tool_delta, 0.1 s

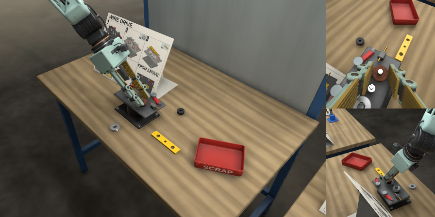R -93 691 838, 53 81 -24, -42 0 -91, 38. Camera 802, 0 67 74, 100 0 0

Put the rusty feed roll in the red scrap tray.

R503500496500500500491
